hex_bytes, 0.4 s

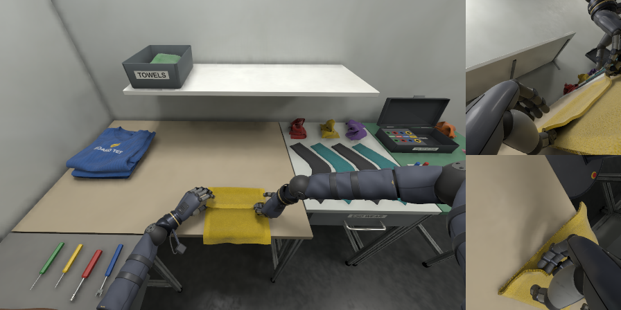R 127 626 402, -35 57 74, -22 72 -66, 28, tips 15 25 124, 21 68 125, 4 68 125, -13 68 122, -28 70 109. L -95 630 405, 57 58 58, -40 81 -42, 27, tips 15 -26 124, 21 -68 125, 4 -67 125, -13 -67 122, -27 -69 109. Base. Head 0 43. Camera 665, 0 68 73, 100 0 0

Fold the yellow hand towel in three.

83E889730800800800B868008008008008008007FF7F18008008008008008008007F3892728800800800BD78008008007FB8117F7800800800800800800800800800800800800800800
